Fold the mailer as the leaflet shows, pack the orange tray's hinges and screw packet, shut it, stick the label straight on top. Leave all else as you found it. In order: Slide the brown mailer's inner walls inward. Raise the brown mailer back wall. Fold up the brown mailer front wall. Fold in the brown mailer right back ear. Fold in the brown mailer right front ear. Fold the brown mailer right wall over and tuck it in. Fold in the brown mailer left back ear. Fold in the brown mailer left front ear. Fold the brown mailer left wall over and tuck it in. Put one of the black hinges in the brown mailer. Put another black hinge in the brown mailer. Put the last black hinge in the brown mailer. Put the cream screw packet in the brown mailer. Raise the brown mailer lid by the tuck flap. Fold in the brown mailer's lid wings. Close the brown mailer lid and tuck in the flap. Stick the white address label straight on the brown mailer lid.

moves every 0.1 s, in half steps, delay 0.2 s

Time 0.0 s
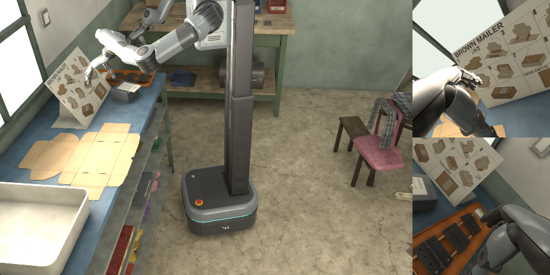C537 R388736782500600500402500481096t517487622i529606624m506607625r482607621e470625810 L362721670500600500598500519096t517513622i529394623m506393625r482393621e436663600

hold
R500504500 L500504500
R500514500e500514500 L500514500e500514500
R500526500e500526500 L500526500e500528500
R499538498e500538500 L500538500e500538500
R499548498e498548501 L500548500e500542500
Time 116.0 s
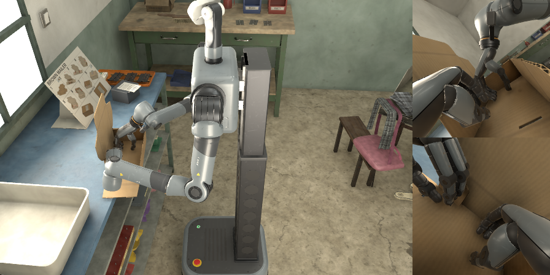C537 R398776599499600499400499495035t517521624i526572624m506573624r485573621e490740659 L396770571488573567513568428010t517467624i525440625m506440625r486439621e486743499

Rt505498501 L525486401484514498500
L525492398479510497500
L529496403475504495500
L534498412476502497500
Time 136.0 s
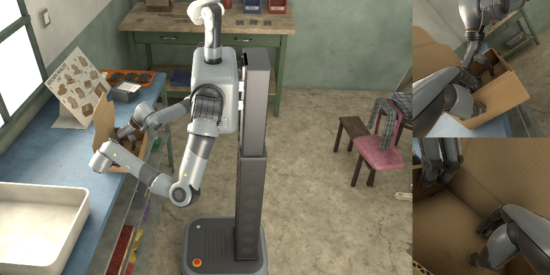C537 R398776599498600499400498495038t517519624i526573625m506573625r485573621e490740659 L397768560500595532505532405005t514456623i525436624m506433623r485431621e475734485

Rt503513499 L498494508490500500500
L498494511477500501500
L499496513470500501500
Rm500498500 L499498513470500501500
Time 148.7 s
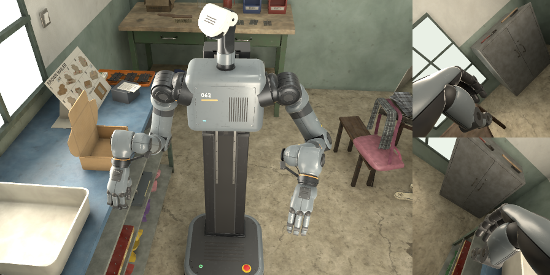C537 R423744483502599510478510403022t517528624i525566625m506566625r486566621e443744573 L565738450494598481530520593029t516476624i526431624m506430624r485430621e606735556

B500500514
R498500501 L499500498 B500500507
B497500501
B489500499
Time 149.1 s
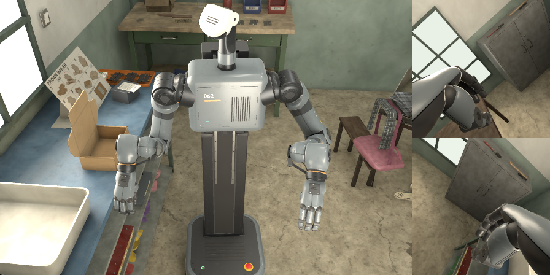C537 R429744477501599510484510402022t517528624i525566625m506566625r486566621e443744568 L572738454495598480524520595029t516476624i526431624m506430624r485430621e607735562

B478500499
B468500500
B458500501
L500496507 B450500501
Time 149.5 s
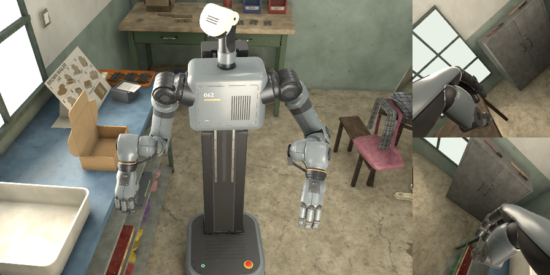C537 R429744483501599511484511402022t517528624i525566625m506566625r486566621e443744577 L572738460495598481524520595029t516476624i526431624m506430624r485430621e607735571

R499498503 B443500501
B438500501
B435500501
B435500501
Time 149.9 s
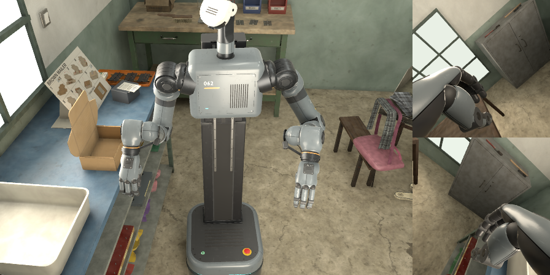C537 R429744503501599510484511402022t517528624i525566625m506566625r486566621e442744594 L572738480495598480524520595029t516476624i526431624m506430624r485430621e607735588

B435500501
B437500501
B442500501
B449500501
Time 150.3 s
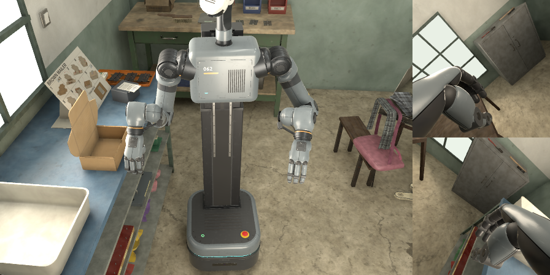C537 R428744532501599510485510402022t517528624i525566625m506566625r486566621e442744623 L572737509495598480524521595029t516476624i526431624m506430624r485430621e606735617

B456500501
B465500501
B475500501
B485500500
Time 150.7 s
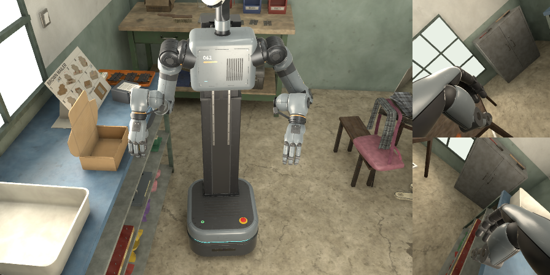C537 R428743555501599510485510402022t517528624i525566625m506566625r486566621e441744646 L572737533495598480523521595029t516476624i526431624m506430624r485430621e606735641

hold
hold
hold
hold
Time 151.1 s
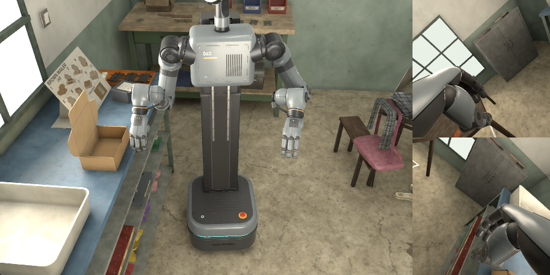C537 R428743563501599510485510402022t517528624i525566625m506566625r486566621e441744653 L572737541495598480523521595029t516476624i526431624m506430624r485430621e605735649

hold
hold
B500500496
B500500489
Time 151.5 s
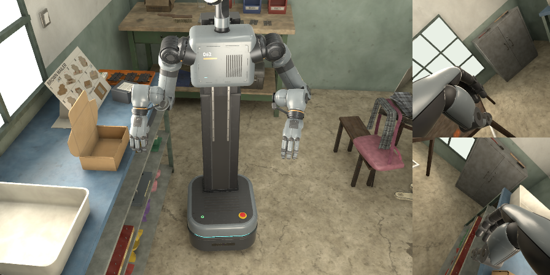C537 R428744562501599510485510402022t517528624i525566625m506566625r486566621e441744653 L571738540495598480523520595029t516476624i526431624m506430624r485430621e605735648

B500500478
R498500501e517504493 B500500468
Re519504492 L497498499 B500500458
R498500501 L497500499 B500500451
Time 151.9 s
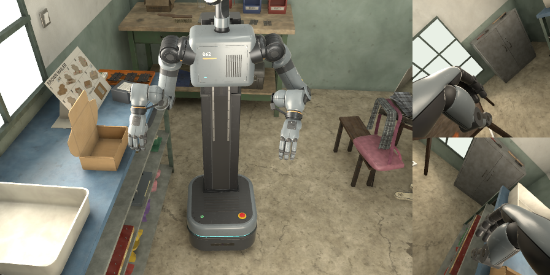C537 R424744566502599510481510402022t517528624i525566625m506566625r486566621e442744656 L566738537494598480527520594029t516476624i526431624m506430624r485430621e605735643

R498500501 B500500444
B500500438
B500500432
L498500501 B500500427
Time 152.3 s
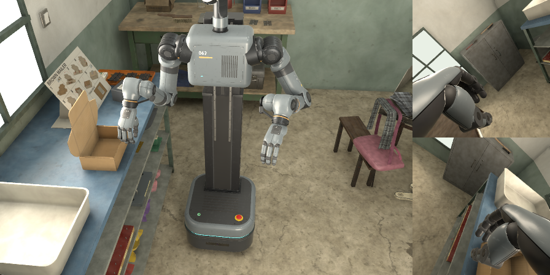C537 R410744581503599510466510407022t517528624i525566625m506566625r486566621e443744667 L546738530491598482542520589029t516476624i526431624m506430624r485430621e600735627

Re507502496 B500500423
R498500501 B500500421
B500500419
L498498501 B500500419
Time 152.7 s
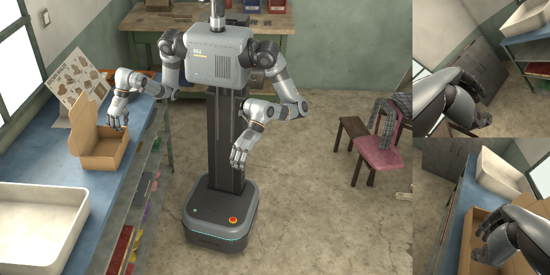C537 R396744602505599509448510415022t517528624i525566625m506566625r486566621e446744678 L520738526488598484558520579029t516476624i526431624m506430624r485430621e593735613

B500500421
L500500500 B500500423
B500500427
B500500431
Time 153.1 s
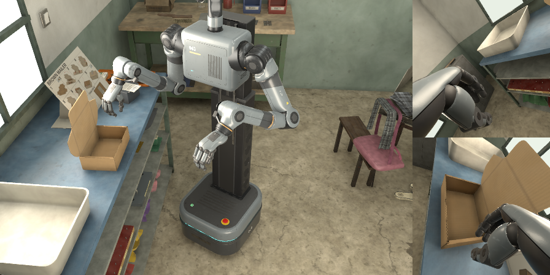C537 R385744632507599507429510430022t517528624i525566625m506566625r486566621e452745693 L487737528484598487576520562029t516476624i526431624m506430624r485430621e579735594

B500500437
R502500499 B500500444
B500500452
L502500499 B500500460
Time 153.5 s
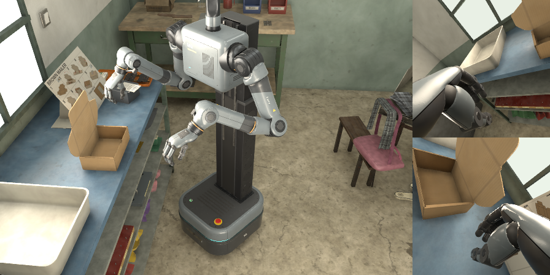C537 R382744659509599506416510447022t517528624i525566625m506566625r486566621e461745705 L459738536482598491587520545029t516476624i526431624m506430624r485430621e563735581

B500500469
L502500499 B500500478
R501500497e497498509 B500500488
Re492494527 L503498498
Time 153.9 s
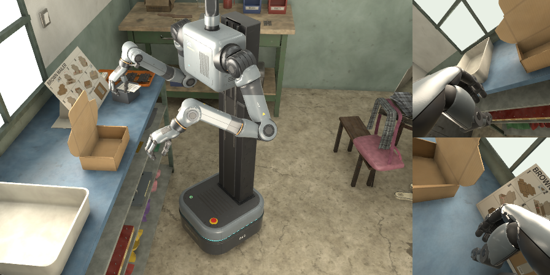C537 R383744675509599505410510458022t517528624i525566625m506566625r486566621e467745711 L444738544481598493592520533029t516476624i526431624m506430624r485430621e553735575

hold
hold
L500500500
hold
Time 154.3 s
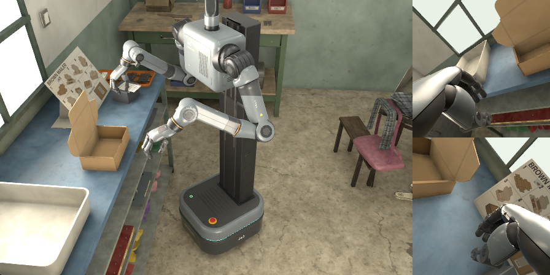C537 R384744678509599505409510460022t517528624i525566625m506566625r486566621e467744716 L442737545481598493593520531029t516476624i526431624m506430624r485430621e551735574

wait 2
Rt500497500i500504501m500498499
Rt500486502i502515503m500487489r501493497
Rt500473501i503529501m500481473r502478480
Rt500466498i503531498m500483461r502473458
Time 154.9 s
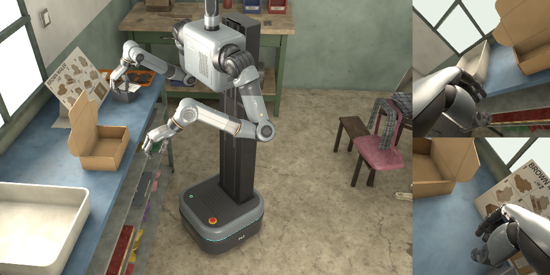C537 R384744678509599504409510460024t517526624i525569625m506565624r486566621e467744716 L442738545481598493593520531029t516476624i526431624m506430624r485430621e551735574

Rt500473496i502523496m500491468r501483455
Rt500484497i501512497m500497479
Rr500502486
Rm500499494r500501494
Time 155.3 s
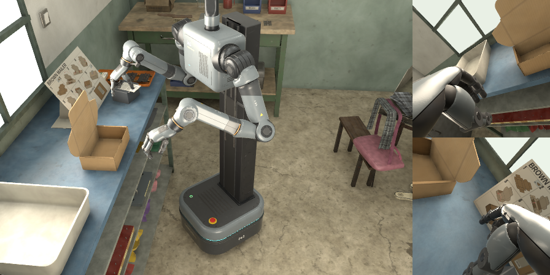C537 R384744678509599504409510460068t517489622i529604624m506544581r487539573e467744716 L442738545481598493593520531029t516476624i526431624m506430624r485430621e551735574

hold
R497500509500502500500t500503501i499492502e500498510
R480502542501508502500t500508502i498486502e497490531
R464504575499516503500t500511501i498485499e498488540
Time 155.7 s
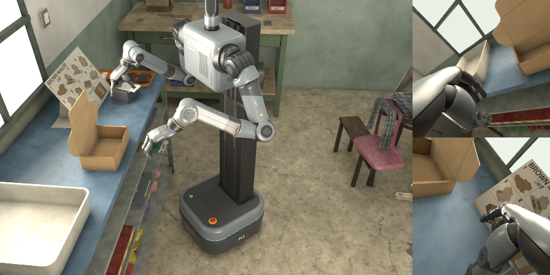C537 R383744679509599504409510460069t517488622i529604624m506544575r487540567e467744717 L442738545481598493593520531029t516476624i526431624m506430624r485430621e551735574

R460504590499518503500t500510501i499489496e500490529
R465504594499520503500t500510497i499490489e504494517
R475504592499520503500t500511492i499489486
R487504591501518504500t500512486i499490488
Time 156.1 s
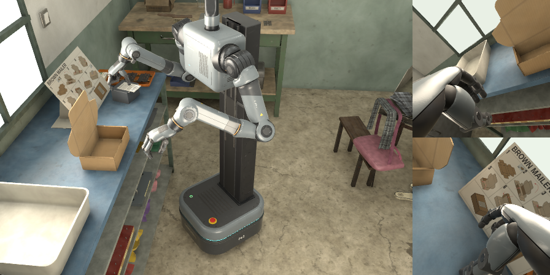C537 R375745697508600503404509473047t517501623i527585620m506544575r487540567e467742723 L442737545481598493593520531029t516476624i526431624m506430624r485430621e551735574

R501504594501520504500t500511486i499490494
R510504597501520504500t500510491i499490498
R517506597501520502500t500511497i499495500
R523506595501520502500t500511499i499495500e542488515
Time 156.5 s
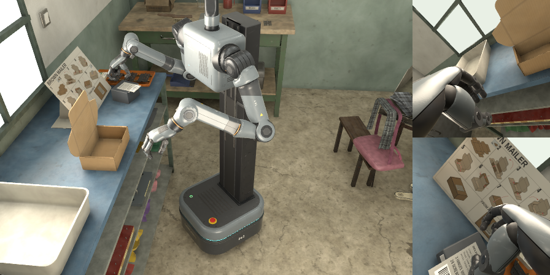C537 R374745715506600501401506485027t517515609i526573609m506544575r487540567e470741725 L442738545481598493593520531029t516476624i526431624m506430624r485430621e551735574

R532506594502520503500t501502500i500498500e555478531
R537504591501522504500t501504498i500492497m500500498r500500498e560474532
R540504591501522504500t500499500i500498500m500501500r500500499e562466531
R542506590499522503500t500502500m500500501r500500501e567456534
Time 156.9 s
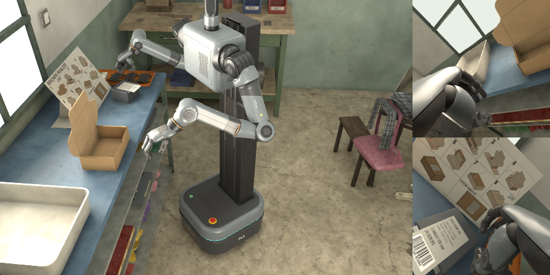C537 R380747736504600501400504501015t517524608i526567609m506544575r487540567e480738729 L442738545481598493593520531029t516476624i526431624m506430624r485430621e551735574

R542506590499524503500i500500501m500500501r500500501e560460524
R541508588501526504500t501507498i500493497m500500498r500500498e546478503
R537516583501526504500t500502500i500501500m500500501r500500501
R531528574499522503500m500500501r500500501
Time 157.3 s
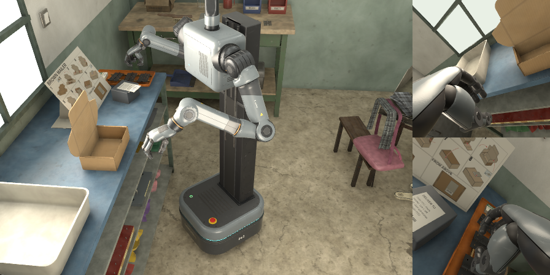C537 R390748759501600500402501521010t518527607i525563608m506544574r487540566e496729735 L442738545481598493593520531029t516476624i526431624m506430624r485430621e551735574

R519554557501512502500
R509570538
R502548518
hold
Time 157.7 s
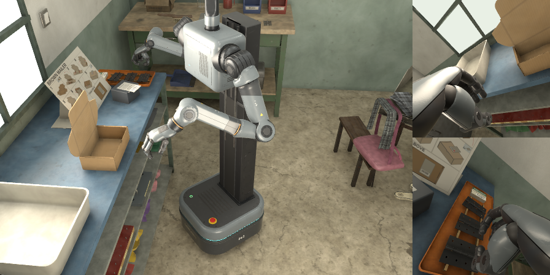C537 R395757771500600500405500531011t518528608i526565608m506544575r487540567e499729733 L442738545481598493593520531029t516476624i526431624m506430624r485430621e551735574

hold
hold
hold
R498536501
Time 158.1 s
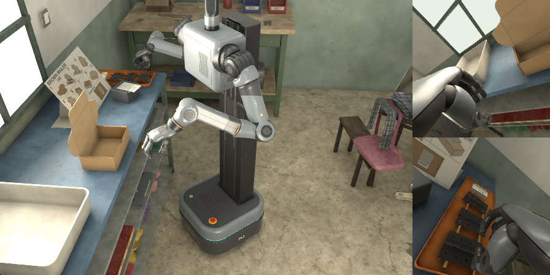C537 R395761772500600500405500531011t518527608i526565609m506544575r487540567e499729731 L442738545481598493593520531029t516476624i526431624m506430624r485430621e551735574

R498568501
R498566501
R499548498e502502496
R501536497500502500500e507494507
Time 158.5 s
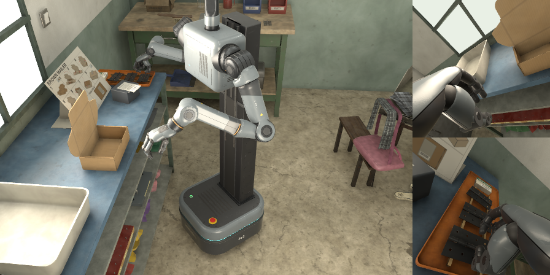C537 R395770772500600500405500531011t518527608i526565609m506544575r487540567e499731729 L442738545481598493593520531029t516476624i526431624m506430624r485430621e551735574

R503526501e506492508
R501516502500500500500
hold
hold
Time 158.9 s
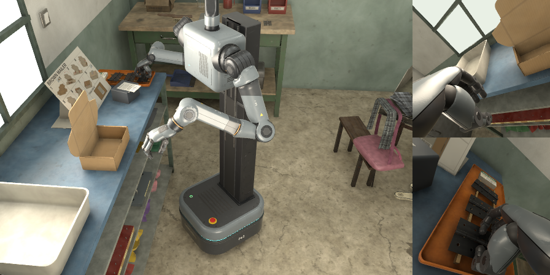C537 R395777772500600500405500532011t518528607i526565608m506544575r487540567e500730730 L442737545481598493593521531029t516476624i526431624m506430624r485430621e551736574

Rt499499501i500500501
Rt499502501i500498501
Rt500504501i500496501
Ri500495500
R500504500t500503500i500495500
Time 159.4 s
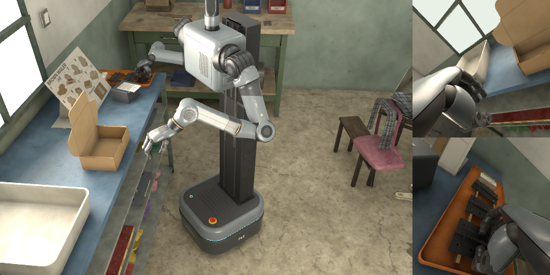C537 R395777772500600500405500532008t517529607i525564609m506544575r487540567e500730730 L442738545481598493593520531029t516476624i526431624m506430624r485430621e551735574

Ri500495500
R500502500i500495500
Rt500502500i500496500
Rt500503500i500496500
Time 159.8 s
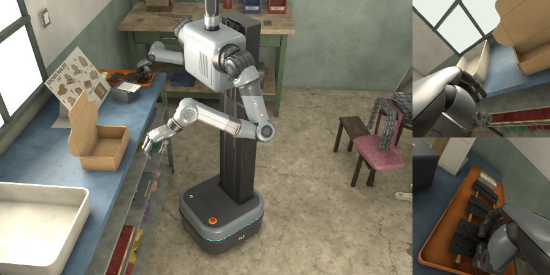C537 R395777772500600500405500532002t517532607i525557609m506544575r487540567e500730730 L442738545481598493593520531029t516476624i526431624m506430624r485430621e551735574

Rt500504500i500496500
Ri500500501
Rt500504500i500501500
Rt501502499i500497498m500500499r500500499
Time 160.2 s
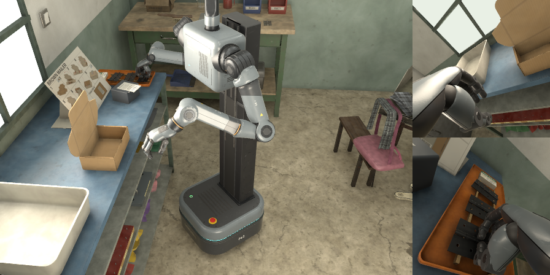C537 R395777772500600500405500532000t517535607i525554609m506544575r487540567e500730730 L442738545481598493593520531029t516476624i526431624m506430624r485430621e551735574

Ri500496498m500500497r500500497
Rt500502499i499495498
Rt500503499m500500497r500500497
Rt501504498i500495497m500500497r500500497
Rt501505498i500494497m500500497
hold
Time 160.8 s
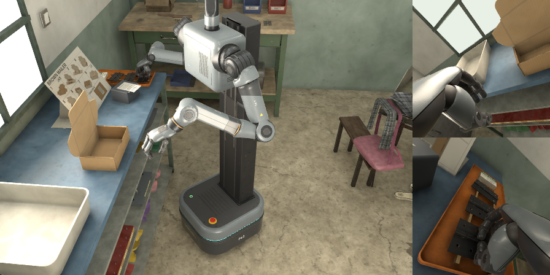C537 R394777772500600500405500532000t517535607i525554609m506544572r487540564e500730730 L442738545481598493593520531029t516476624i526431624m506430624r485430621e551735574

R500494500t501507497i500493496m500500497r500501498
R502484499
R500458500t501508496i499491495m500500498r500501498
R500440500
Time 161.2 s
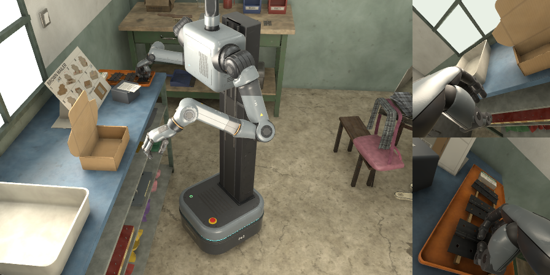C537 R395777772500600500405500532000t517535607i525553609m506544569r487541561e500730730 L442738545481598493593520531029t516476624i526431624m506430624r485430621e551735574

R500456500t501510496i499490494m500500498r500501498
R500484500
Rt503511495i499489493m500501498r500501498
hold
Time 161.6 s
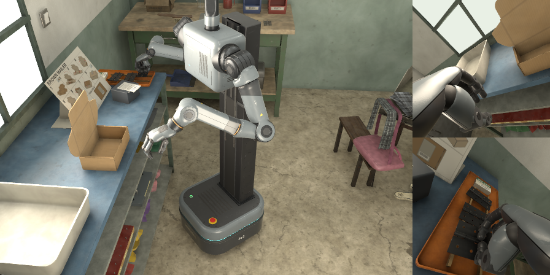C537 R395767772500600500405500532000t516536607i524553609m506544567r487542559e501728732 L442737545481598493593520531029t516476624i526431624m506430624r485430621e551735574

hold
hold
R500454493
R497412485
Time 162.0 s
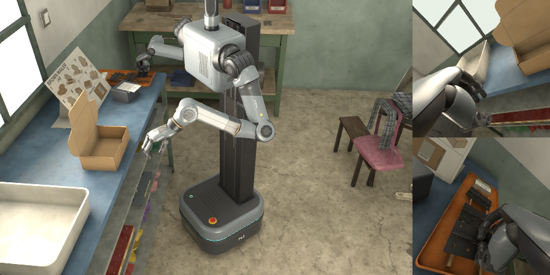C537 R395767772500600500405500532000t516536607i524553610m506545565r486543557e500728732 L442737545481598493593520531029t516476624i526431624m506430624r485430621e551735574

R489412469
R475434449
R458462432i499489491m500500499r500500499
R445486419
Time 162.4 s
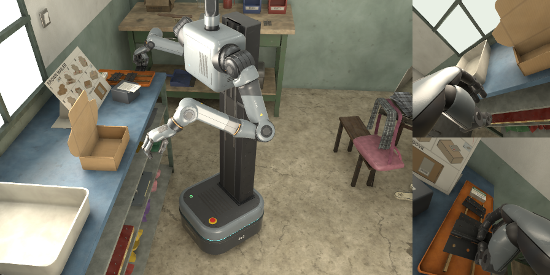C537 R394754769500600500405500532000t516536607i524553610m506545565r486543557e500726736 L442737545481598493593520531029t516476624i526431624m506430624r485430621e551735574

R442498411500498500500
R444500407
R450498406
R454498403
